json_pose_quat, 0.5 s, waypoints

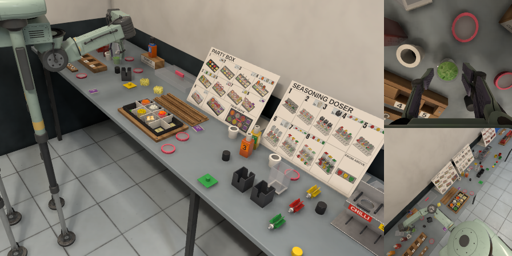R 638 405 55, 0 0 -100, 67 -74 0, 63. Base. Camera 63 -1466 819, 44 71 -55, 87 -49 7
{"arm": {"position": [0.638, 0.405, 0.055], "rotation": [0.000, 0.934, 0.358, 0.001], "gripper": 0.063}, "base": [0.000, 0.000, 0.000]}

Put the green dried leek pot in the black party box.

{"arm": {"rotation": [-0.002, 0.935, 0.356, 0.000], "gripper": 0.048}, "base": [0.000, -0.001, 0.001]}
